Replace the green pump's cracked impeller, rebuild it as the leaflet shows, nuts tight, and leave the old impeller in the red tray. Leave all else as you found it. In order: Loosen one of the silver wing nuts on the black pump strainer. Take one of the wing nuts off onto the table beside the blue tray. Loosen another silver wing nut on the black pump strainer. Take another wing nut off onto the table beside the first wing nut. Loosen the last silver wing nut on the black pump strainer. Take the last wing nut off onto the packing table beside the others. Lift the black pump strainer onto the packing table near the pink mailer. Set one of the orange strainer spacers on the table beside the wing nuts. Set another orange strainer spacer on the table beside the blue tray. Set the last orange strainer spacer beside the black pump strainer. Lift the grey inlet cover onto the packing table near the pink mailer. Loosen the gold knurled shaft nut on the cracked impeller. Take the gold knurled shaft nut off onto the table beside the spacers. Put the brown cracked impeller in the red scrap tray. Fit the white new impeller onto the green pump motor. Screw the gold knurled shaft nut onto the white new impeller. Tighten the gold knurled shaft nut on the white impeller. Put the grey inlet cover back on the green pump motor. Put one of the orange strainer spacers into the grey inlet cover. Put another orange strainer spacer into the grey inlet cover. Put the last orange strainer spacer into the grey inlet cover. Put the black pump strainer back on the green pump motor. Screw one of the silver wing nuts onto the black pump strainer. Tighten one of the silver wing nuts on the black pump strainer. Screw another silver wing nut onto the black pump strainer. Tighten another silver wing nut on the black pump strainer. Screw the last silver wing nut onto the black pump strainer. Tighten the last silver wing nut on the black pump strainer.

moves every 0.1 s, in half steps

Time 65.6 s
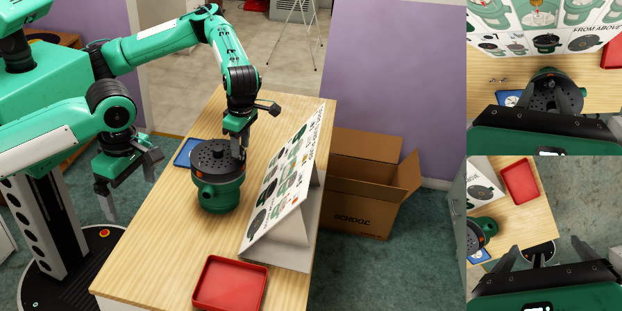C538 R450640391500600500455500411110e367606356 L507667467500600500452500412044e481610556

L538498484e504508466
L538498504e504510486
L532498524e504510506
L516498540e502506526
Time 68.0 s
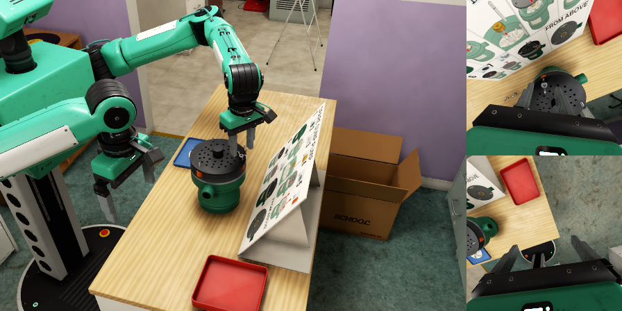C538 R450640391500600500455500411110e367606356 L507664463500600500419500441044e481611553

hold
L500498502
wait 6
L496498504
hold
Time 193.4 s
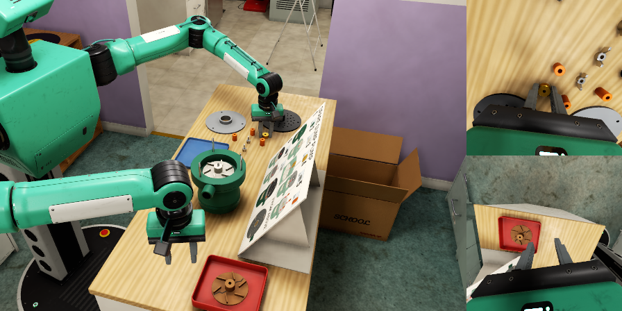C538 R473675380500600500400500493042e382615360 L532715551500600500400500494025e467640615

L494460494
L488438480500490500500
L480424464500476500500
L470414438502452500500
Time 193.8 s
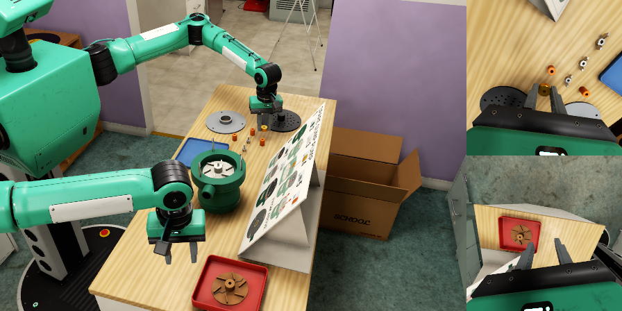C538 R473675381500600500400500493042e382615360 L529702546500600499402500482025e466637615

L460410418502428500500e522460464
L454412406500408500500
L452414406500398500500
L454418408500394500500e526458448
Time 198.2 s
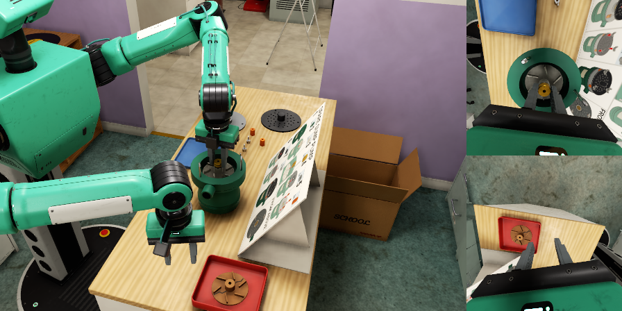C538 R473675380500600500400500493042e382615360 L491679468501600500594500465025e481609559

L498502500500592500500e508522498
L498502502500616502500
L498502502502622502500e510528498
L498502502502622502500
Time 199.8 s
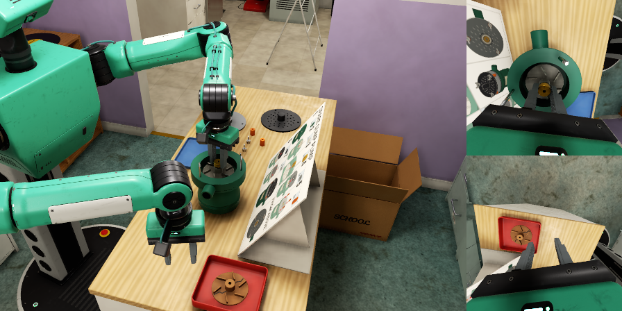C538 R473675380500600500400500493042e382615360 L491679468501600500420500560025e485625560

L498502500502622502500
L498502500502622502500e502512496
L498502500502622502500
L498502500500622502500
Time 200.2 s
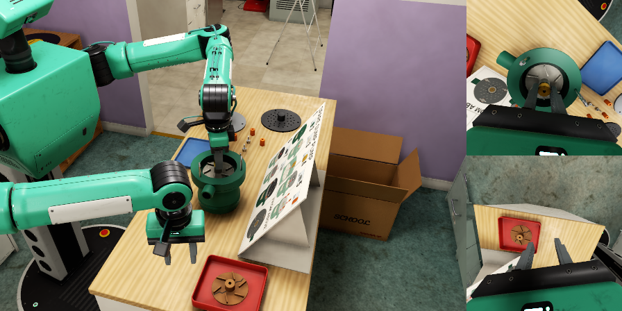C538 R473675380500600500400500493042e382615360 L491680468501600500494500600025e486627560

L496502500502622502500e504516492
L496502500502622500500
L496502498502622500500e502510494
L496500500502624502500
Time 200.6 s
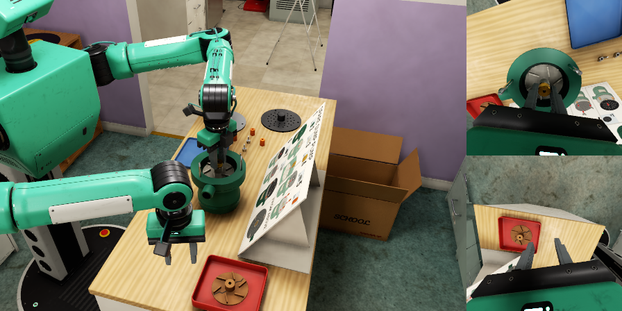C538 R473675380500600500400500493042e382615360 L491680468501600500572500569025e486630560

L496502500502614502511
L496500500502574500500e502508494
L496498500500522500500
L498496502500458500500
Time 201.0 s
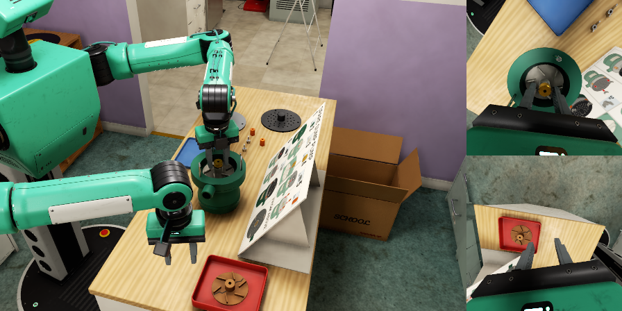C538 R473675380500600500400500493042e382615360 L491680468500600500593500537036e486631560

L498498502500408500500e498490498
L498498502500384498500
L498496500498380498500
L498498500498380498500e500494496
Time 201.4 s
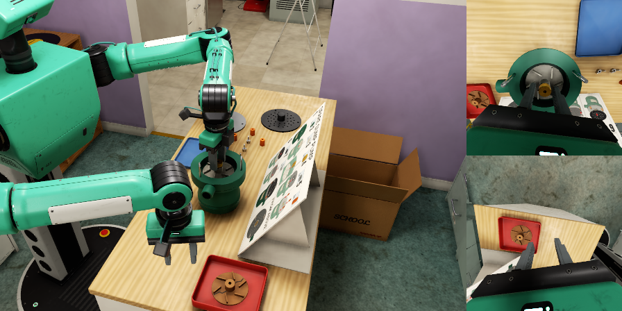C538 R473675380500600500400500493042e382615360 L491680468500600500537500593036e486630560

L498500502500380500500
L498498502500380500500e498486496
L498498502500378498500
L498496500500378498500e498486496
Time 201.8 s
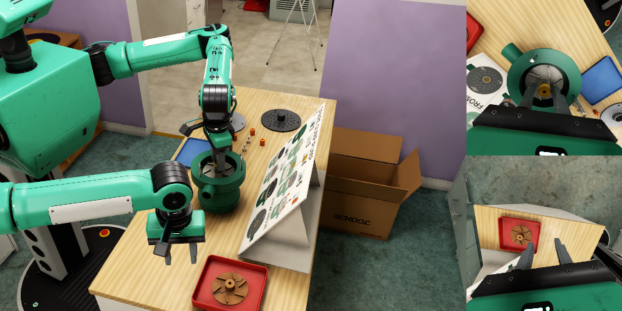C538 R473675380500600500400500493042e382615360 L491680468500600501452500588036e486627560

L498498502498378498500
L498498502498380498500e498488498
L498500502500380500500
L498498500500380500500e498488492
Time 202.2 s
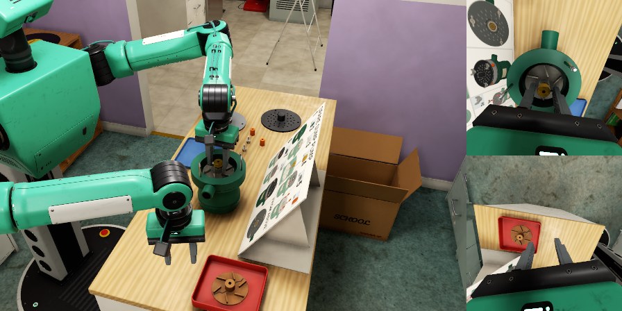C538 R473675380500600500400500493042e382615360 L491680468500600500402500521036e485624560

L498498502500378498500
L498498502498380498500e496482496
L498498502498378498500
L500498502498378500500e496484496
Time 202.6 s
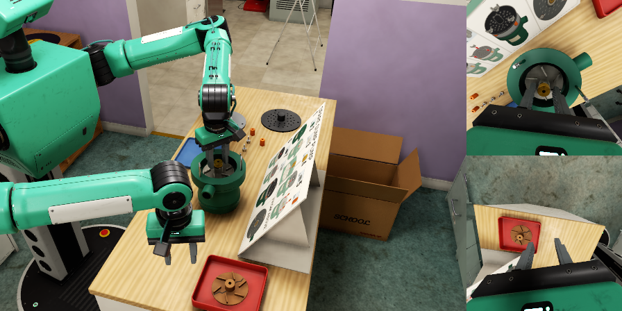C538 R473675380500600500400500493042e382615360 L491680468501600500421501438036e484620560

L498498502498380500500
L498498502500380498500e496484494
L498498502500380498500
L498498500498378500500e496484492
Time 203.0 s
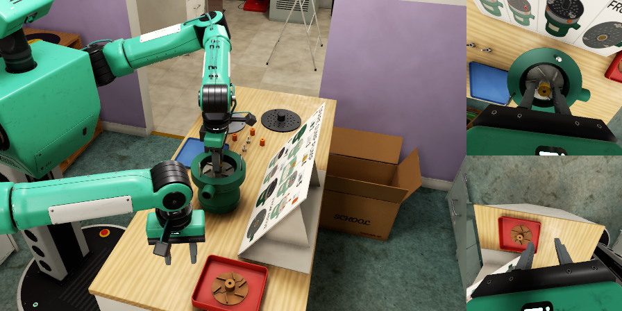C538 R473675380500600500400500493042e382615360 L491680468501600501496501400036e483617560

L498498500498380500500
L498498502498380498500e494478492
L498498502500378498500
L498496502498380498500e492478492
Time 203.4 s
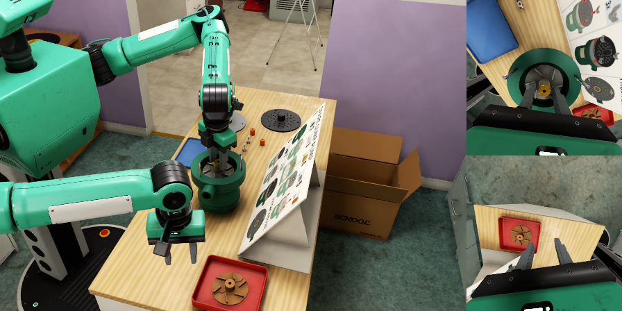C538 R473675380500600500400500493042e382615360 L491680468500600501574500433036e482612559

L498500502498388500464
L498498502500424500500
L498498502500464500500
hold
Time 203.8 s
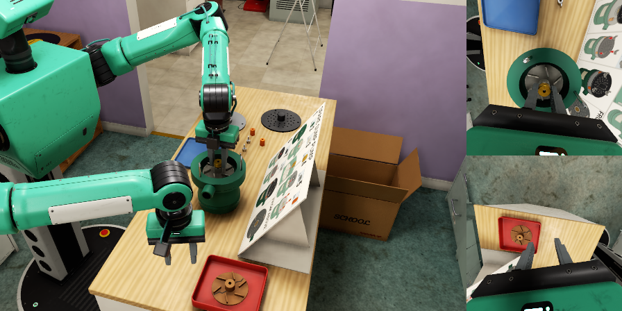C538 R473675380500600500400500493042e382615360 L491680468500600500596500473025e481610559

L498498502500498500500
hold
hold
L498498502500548500500e504508496
L498498502500598500500
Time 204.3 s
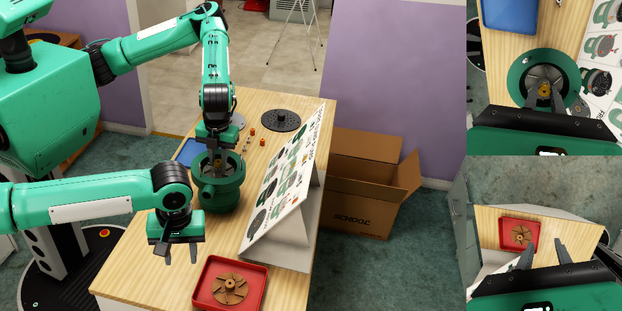C538 R473675380500600500400500493042e382615360 L491680468500600500593500462025e481610559

L498498502502620500500
L498498502502620502500e508524498
L498498502502622502500
L498498502502622502500e508522496
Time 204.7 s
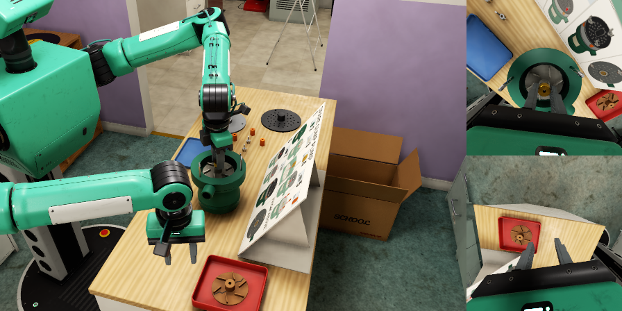C538 R473675380500600500400500493042e382615360 L491680468501600500531500405025e483615560

L498498502502622502500
L498498500502622500500e506520494
L498498500502620500500
L498498500502622500500e506520492
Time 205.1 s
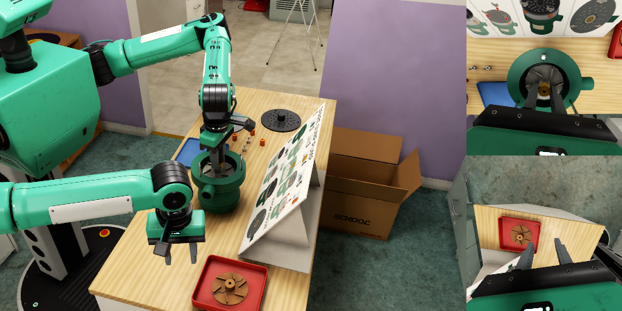C538 R473675380500600500400500493042e382615360 L491680468500600500447500415025e484619560

L498498500502622500500
L498498500502622500500e504514494
L498498500502622500500
L498498500502622500500
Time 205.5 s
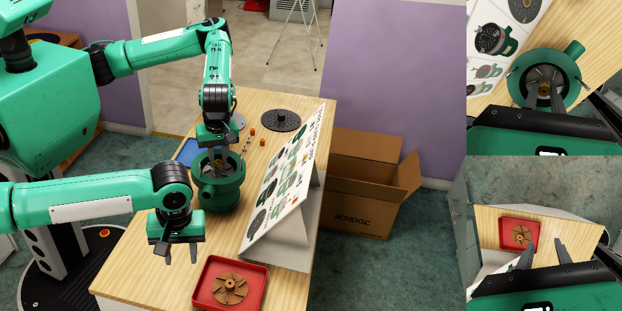C538 R473675380500600500400500493042e382615360 L491680468500600500401500486025e485623560

L498498500502622500500e504516494
L496498500500622500500
L496498500500622502500e504514492
L496498500502622502500
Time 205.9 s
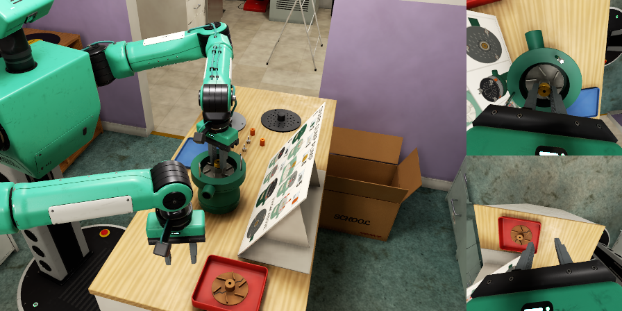C538 R473675380500600500400500493042e382615360 L491680468500600500426500568025e485626561

L496498500502622502500e502510494
L496498500502622502500
L496498500502622502500
L496498500502622502500e504518492
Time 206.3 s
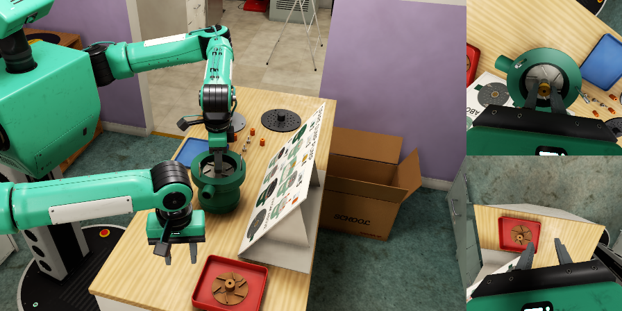C538 R473675380500600500400500493042e382615360 L491680468500600500504500600025e486629560

L496498500502622500500
L496498500502622500500e502510494
L496498500502622500500
L496498500502614500511e502510494
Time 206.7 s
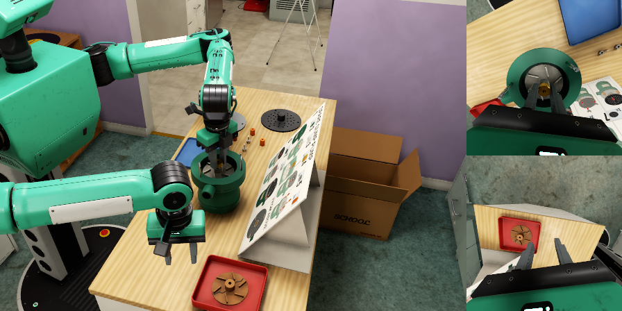C538 R473675380500600500400500493042e382615360 L491680468501600500579500561025e486631560

L496498500500574500500
L496500502500530500500
L498500502
L500498502500492500500
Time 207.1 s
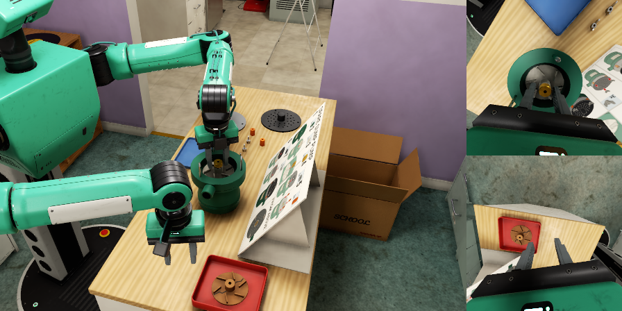C538 R473675380500600500400500494042e382615360 L491680468501600500595499531036e487632560

L500498502500450500500e500496492
L498498502500406500500
L498498500500384500500e498486498
L498498500500380498500
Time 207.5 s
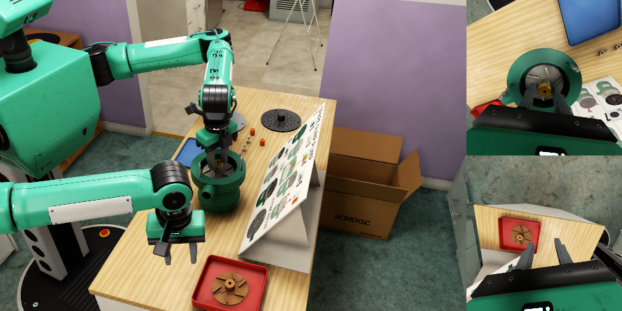C538 R473675380500600500400500493042e382615360 L491680468500600500565500576036e486630560

L498498502500378498500
L498498502500378498500e500494496
L498498502498380498500
L498498500498380498500e498486496
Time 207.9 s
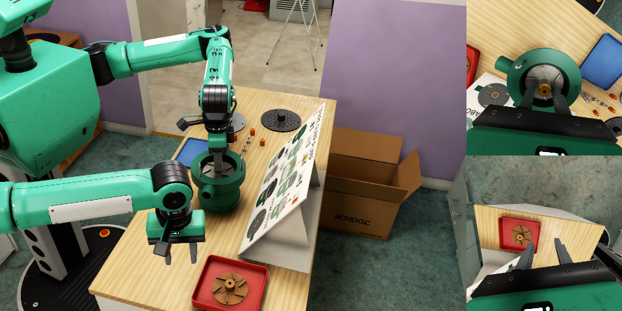C538 R473675380500600500400500493042e382615360 L491680468501600500484500599036e486628560

L498500502498378500500
L498498502500378500500e498488494
L498498502500380500500
L498498500500380498500e498488492
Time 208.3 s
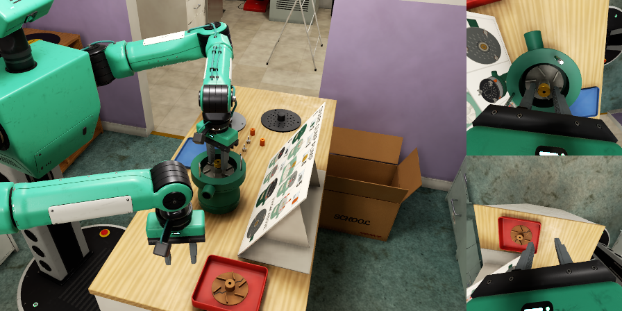C538 R473675380500600500400500493042e382615360 L491680468500600500414500551036e485625560

L498498502498378498500e496482496
L498496502498380498500
L498498502498380500500
L498498500500380500500e498488492
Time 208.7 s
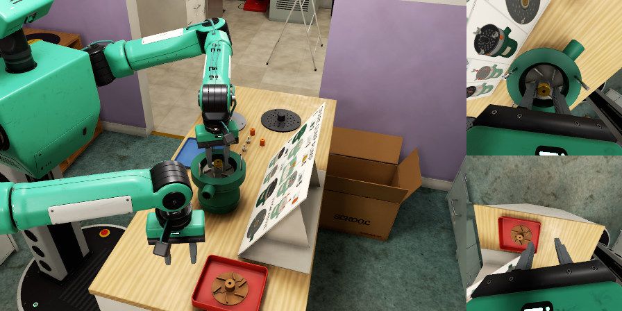C538 R473675380500600500400500493042e382615360 L491680468501600500405500468036e485622560

L500498502500378500500
L498496502500378498500e496482494
L498500502498378498500
L498498500498380498500e496484494
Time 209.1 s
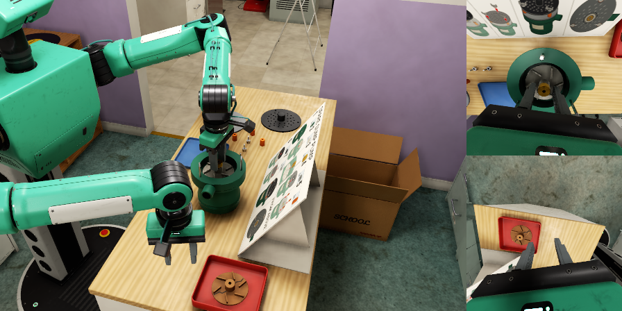C538 R473675380500600500400500493042e382615360 L491680468501600500465501406036e484618560

L498498502498380500500
L498496502498380500500e494478494
L498498502500380498500
L498498502500378498500e494480492
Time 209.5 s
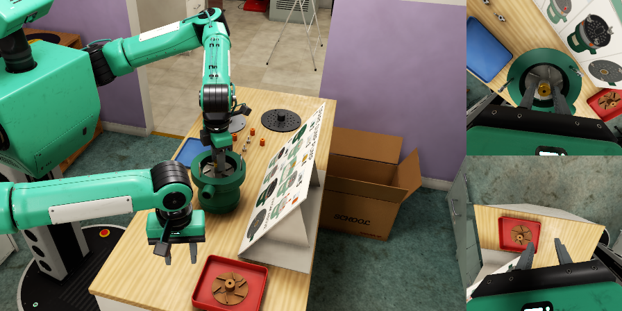C538 R473675380500600500400500493042e382615360 L491680468500600501549500413036e482614559

L498498500498380498500
L498498502498386498464e494482492
L498498502500424500500
L498498502500466500500
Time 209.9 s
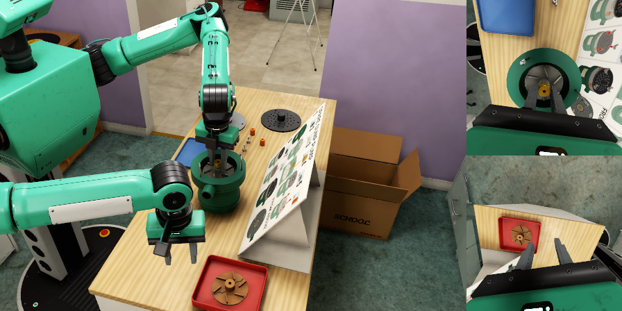C538 R473675380500600500400500493042e382615360 L491680468500600501595500469025e481610559

L498498502500490500500
hold
hold
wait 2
L498498502500548500500e504510498
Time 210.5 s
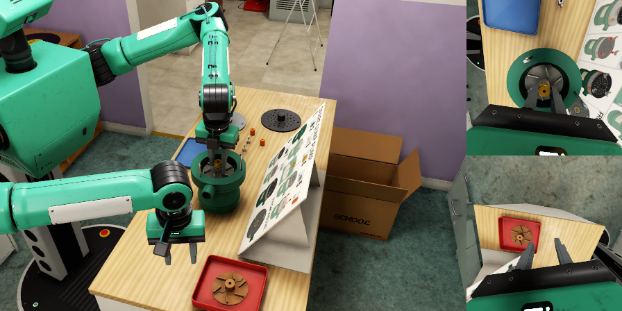C538 R473675380500600500400500493042e382615360 L491680468500600501596500473024e481610559

L498498502500598500500
L498498502500620502500e508524500
L498498502500620502500
L498498502502622502500
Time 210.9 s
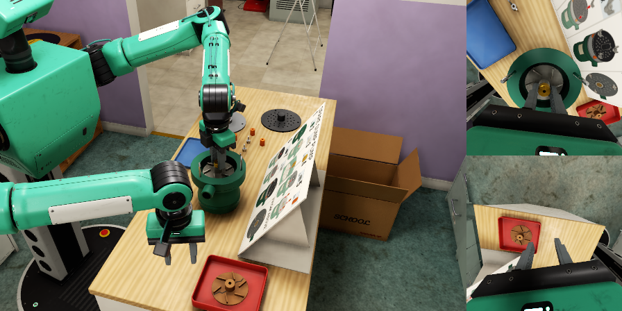C538 R473675380500600500400500493042e382615360 L491680468501600500551500414024e482614560

L498498502502622502500e508524496
L498498500502622502500
L498498500502622502500e506518494
L498498500502622500500
